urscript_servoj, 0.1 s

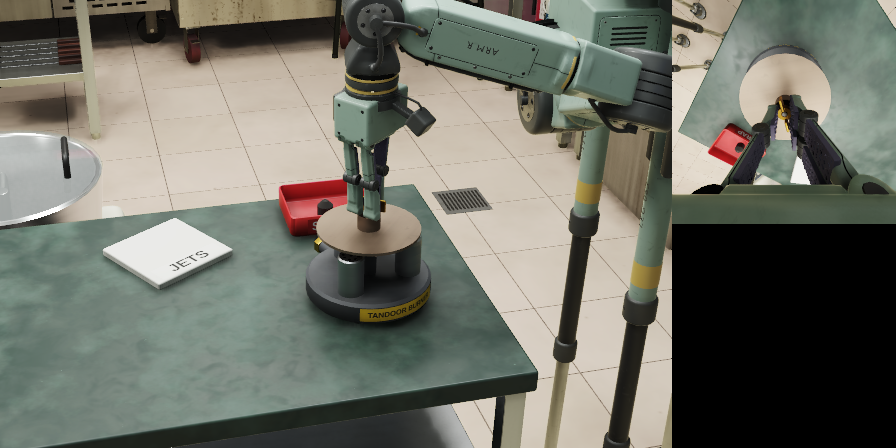R joints -93 113 72 90 66 107 -139, 580 337 138, -1 0 -100, 70 71 -1, 14. Torso joints 547. Base. Camera 784 1562 803, -11 -86 -49, -99 13 0
servoj([-1.6309, 1.9683, 1.2503, 1.5707, 1.1512, 1.8711, -2.4340])
rq_move(226)
set_torso([0.547])
set_base([0.000, 0.000, 0.0000])

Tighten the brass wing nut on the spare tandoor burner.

servoj([-1.6121, 1.9212, 1.2019, 1.5655, 1.1950, 1.9162, -2.0060])
rq_move(254)
set_torso([0.546])
